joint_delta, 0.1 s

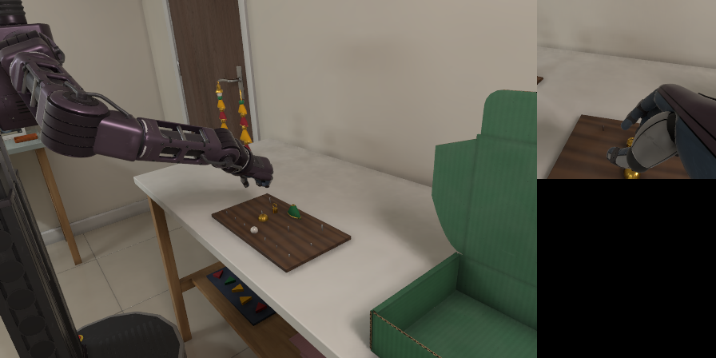R joints 13 74 -36 92 108 -26 3, 466 -331 107, 6 57 -82, 99 -10 1, 15, tips 13 20 105, 13 58 105, 5 37 62, -8 34 56, -18 33 50. Torso joints 711. Base. Camera 110 -1112 458, 42 83 -38, 87 -48 -9

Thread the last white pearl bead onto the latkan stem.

R386497593426656479311501t500500500i499500500m500500500r500500500l500500500 B500500500
